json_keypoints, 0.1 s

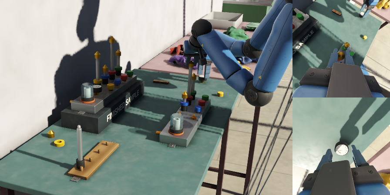R 494 -514 47, 0 0 -100, 67 -74 0, 62. L 465 -71 229, 28 -60 -75, -91 -41 -1, 24. Base. Camera 108 1485 655, 31 -88 -35, -94 -35 3
{"right": {"points": [493.7, -514.4, 167.0, 466.5, -483.8, 46.9, 521.7, -545.1, 47.1]}, "left": {"points": [431.8, 1.2, 319.0, 445.1, -79.7, 228.8, 484.8, -61.8, 229.1]}, "base": [0.0, 0.0, 0.000]}

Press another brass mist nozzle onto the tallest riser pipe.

{"right": {"points": [495.5, -513.9, 149.9, 468.1, -483.4, 29.9, 523.3, -544.6, 30.0]}, "left": {"points": [433.0, -0.1, 320.7, 455.4, -74.7, 228.8, 473.6, -66.5, 228.8]}, "base": [0.1, 0.1, 0.000]}
